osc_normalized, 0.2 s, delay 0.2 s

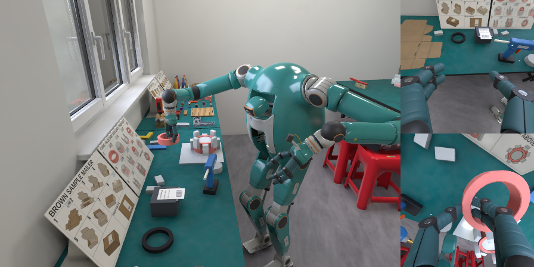R 502 -257 188, 1 0 -100, 1 -100 0, 12, tips 0 -16 145, 12 13 147, -12 14 147. L 395 372 268, 64 -45 -63, -57 -82 0, 82, tips 0 50 146, 12 -49 146, -12 -49 147. Base. Camera 1002 960 761, -45 -81 -39, -87 50 -4

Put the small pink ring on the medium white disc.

[0.000, 0.000, 0.000, 0.000, 0.000, 0.000, 0.99, 0.000, 0.000, 0.000, 0.000, 0.000, 0.000, 0.000, 0.000, 0.000, 0.000, 0.000, 0.000, 0.000, 0.000, 0.000, -0.31, 0.000, 0.000, 0.000, 0.000, 0.000, 0.000, 0.000, 0.000, 0.000, -0.021, 0.019, -0.025]
